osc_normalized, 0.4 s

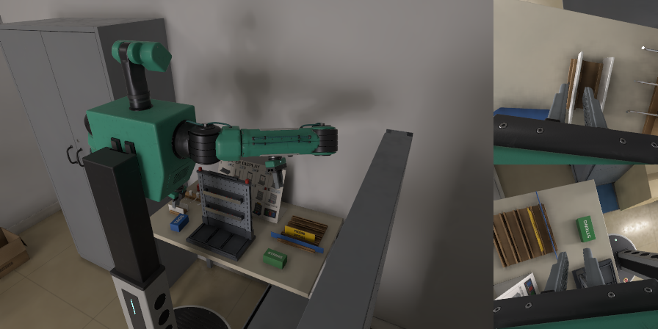R 458 -344 351, -27 -30 -91, -96 11 25, 22. L 422 287 67, 0 27 -96, 100 0 0, 22. Base. Camera -706 -856 1149, 76 44 -48, 49 -87 -4

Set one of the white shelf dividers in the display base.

[0.000, 0.000, 0.000, 0.000, 0.000, 0.000, 0.60, 0.000, 0.016, -0.126, 0.000, 0.006, 0.006, 0.84, 0.000, 0.000, 0.000]
